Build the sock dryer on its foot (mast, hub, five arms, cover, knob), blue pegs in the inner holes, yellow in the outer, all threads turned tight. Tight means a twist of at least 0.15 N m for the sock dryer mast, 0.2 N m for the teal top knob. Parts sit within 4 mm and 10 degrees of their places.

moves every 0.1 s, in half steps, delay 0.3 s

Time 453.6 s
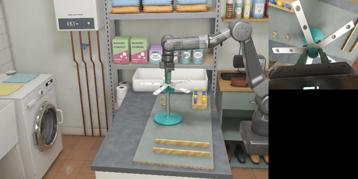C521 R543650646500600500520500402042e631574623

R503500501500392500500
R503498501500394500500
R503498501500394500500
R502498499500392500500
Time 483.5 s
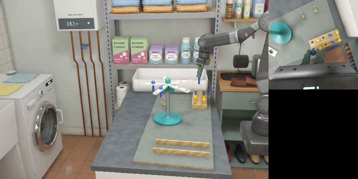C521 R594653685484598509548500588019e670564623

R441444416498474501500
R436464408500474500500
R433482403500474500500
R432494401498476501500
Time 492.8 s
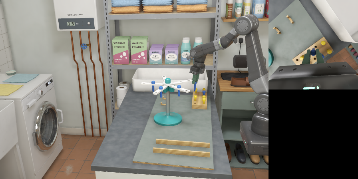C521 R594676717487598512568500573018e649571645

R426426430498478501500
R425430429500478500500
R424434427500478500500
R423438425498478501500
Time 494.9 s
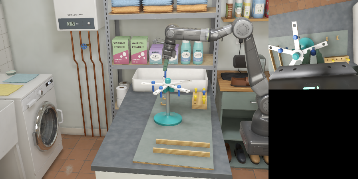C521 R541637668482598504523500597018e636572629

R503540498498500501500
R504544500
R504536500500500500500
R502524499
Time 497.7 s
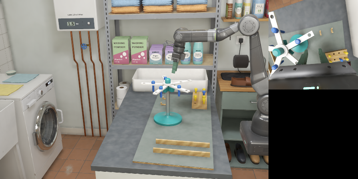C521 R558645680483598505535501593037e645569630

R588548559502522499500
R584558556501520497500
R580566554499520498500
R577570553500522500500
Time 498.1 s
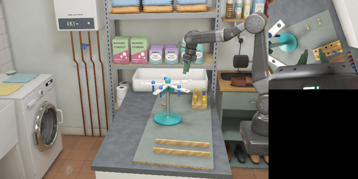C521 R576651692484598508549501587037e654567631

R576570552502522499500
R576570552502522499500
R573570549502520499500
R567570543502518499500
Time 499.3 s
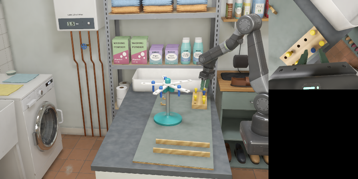C521 R612688717489598513575500566037e652571647

hold
hold
R500498496
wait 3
R500514500
R499528498
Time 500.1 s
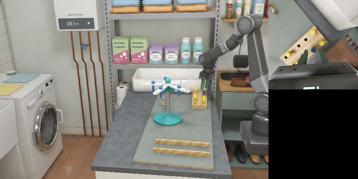C521 R612688717489599513575500566037e652571647

R499532498
R501526497
R502514499
hold
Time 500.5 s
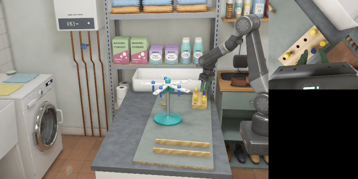C521 R611692717489599513575500566037e650572649

hold
hold
R501498497500500500463
hold
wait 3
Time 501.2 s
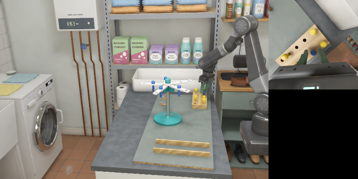C521 R611695717489599513575500566037e649573651

hold
R501490497
R501476497
R501452497
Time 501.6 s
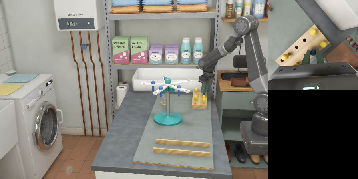C521 R611695717489599513575500566019e649573651

R499426498
R487410482500494500500
R467406454500486500500
R451410432500480500500
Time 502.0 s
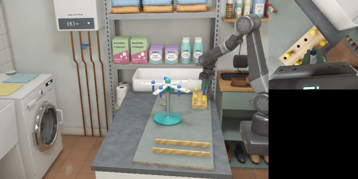C521 R611688717489599513575500566019e651571648

R442418421500476500500
R438426418500474500500
R435428418498472501500
R435426418498472501500
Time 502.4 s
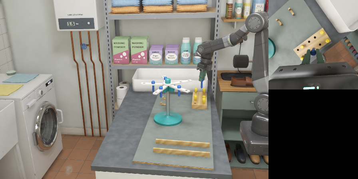C521 R605671709488598512569500573019e659567636

R437426417498472501500
R436428415500472500500
R433430414500474500500
R432436413498474501500
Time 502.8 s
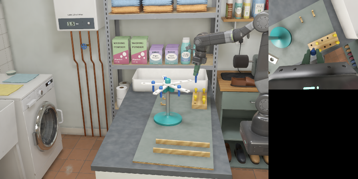C521 R590653690485599509551500586019e664565627

R431444411498472501500
R430456409498472501500
R430468409498474501500
R444490429498480501500
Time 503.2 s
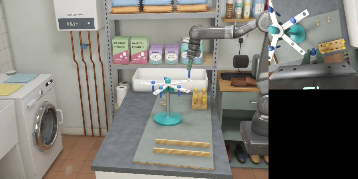C521 R576638671484598506533500594019e665565623

R469520461500490500500
R490530487
R502518499
R503504501
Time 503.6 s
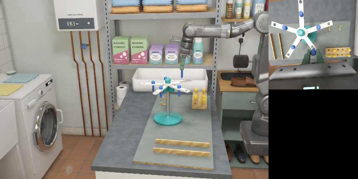C521 R563634654483599503517500599019e660565622

hold
hold
hold
hold
R503500501
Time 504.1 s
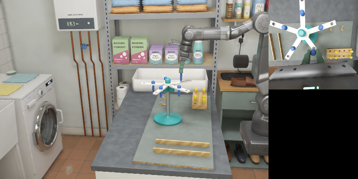C521 R562637654483599503516500599019e659566622

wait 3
R501504502498498501500
R501512502497498502500
R503526501
R503536501
R502544499
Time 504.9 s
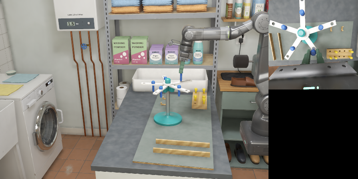C521 R562638654483598502515501599019e659566622

R500548500
R502538499
R502524499
R502510499
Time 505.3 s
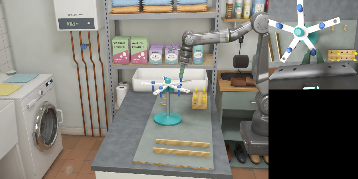C521 R562646654482598501516501599019e657566622

hold
hold
R503500501500500500518
hold
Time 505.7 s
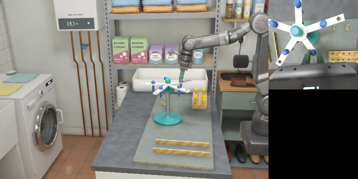C521 R562651654482598501515501599019e656566623

hold
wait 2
R502498499
hold
hold
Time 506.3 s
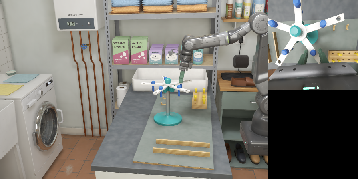C521 R562651654482598501515501599037e656566623

R500476500
R507454503500502500500
R536460525500508500500
R570480549500514500500
R587502561500516500500
R594518564500518500500
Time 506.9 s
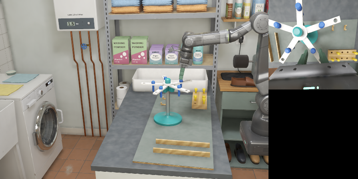C521 R563645655482598502517501599037e657566622

R590536562502520499500
R583550559502520499500
R574568551502520499500
R562584544502520499500
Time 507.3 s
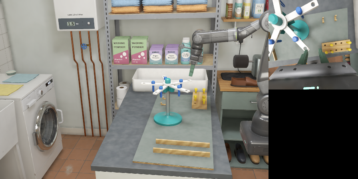C521 R579646667482598503527502596037e668564622

R550598535502518499500
R541602529501518497500
R535600523502516499500
R529592520502514499500
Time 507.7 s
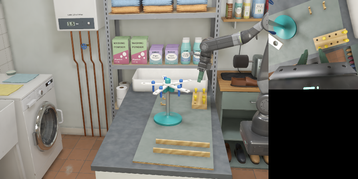C521 R597663679483598507543501590037e671564622

R519572512
R507550503500504500500
R502524499
hold
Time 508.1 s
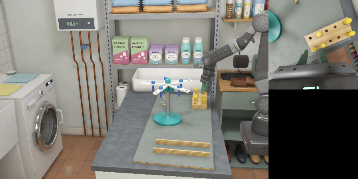C521 R604684684485599509552500585037e663565628

hold
hold
hold
hold
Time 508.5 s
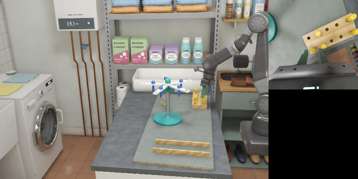C521 R604688684485599509553500585037e658566631

R499500498
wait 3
R502514499
R502528499
R500532500
R500526500
R502516499
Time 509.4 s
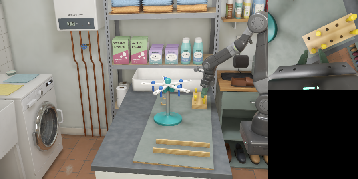C521 R604689684485599509553500585037e658566631

hold
hold
hold
R502498499500500500463
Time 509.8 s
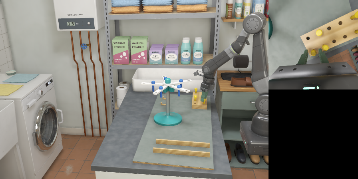C521 R604695684485599509553500585037e653568634

hold
hold
hold
hold
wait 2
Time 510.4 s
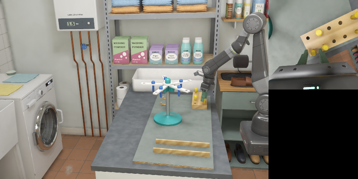C521 R604695684485599509553500585029e654568634

hold
R500492500
R500476500
R501452497
R501428497
R492408491500496500500
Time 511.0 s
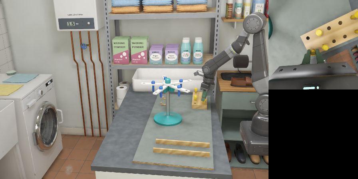C521 R604695684485599509553500585019e654567634

R477394479500490500500
R463388466500486500500
R454388460500484500500
R450392458500482500500
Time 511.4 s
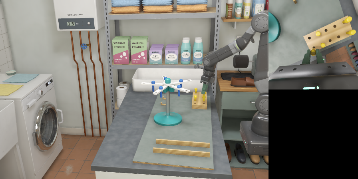C521 R604683684485598509553500585018e664565627

R450394458500482500500
R450394458500482500500
R448394457498482501500
R441404450497480499500
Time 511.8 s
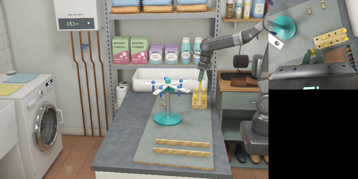C521 R594656676484598508542500591018e673564621

R430422440499478498500
R418448431500480500500
R409476425498480501500
R404496421498480501500
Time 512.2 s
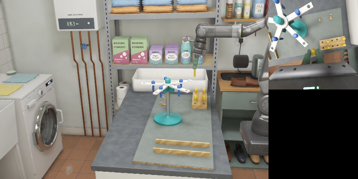C521 R585636668483598505531500595018e673564620

R403506419498482501500
R405508418499482503500
R406510419499482503500
R404510421498482501500
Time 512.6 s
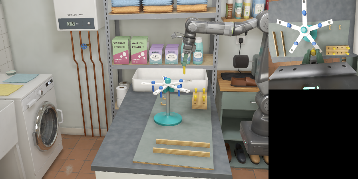C521 R567627652484599503516500599018e662565621

R403510419500482500500
R407512421500482500500
R413518424498482501500
R434526442499486503500
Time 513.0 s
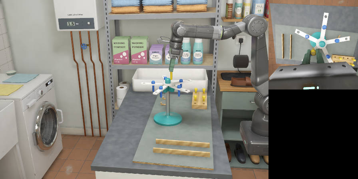C521 R546628635483599500503500600018e644569618

R468536471
R493530493498498501500
R501516502
R502504503
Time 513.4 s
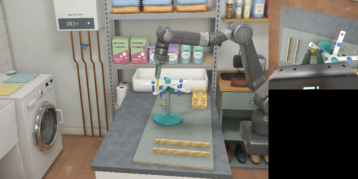C521 R525633617484599498489500599018e627576613

hold
hold
hold
hold
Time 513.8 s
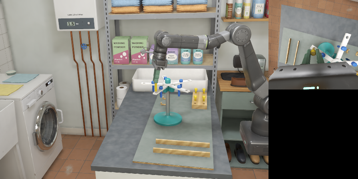C521 R523637616484599497488501599018e626577613

R504498502
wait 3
R504504502
R504512502498500501500
R504524502
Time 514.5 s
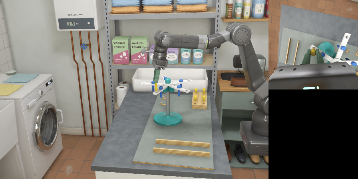C521 R524637616483599497488501599018e626577613

R504536502
R503544501
R502546499
R503538501
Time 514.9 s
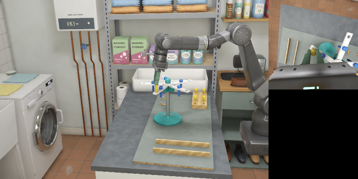C521 R524641617483598496488501599018e626577613

R503524501
R503510501
hold
hold
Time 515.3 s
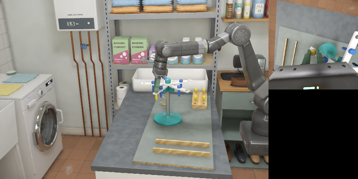C521 R524650617483599497488501599018e625577613

R503498501500500500519
hold
hold
hold
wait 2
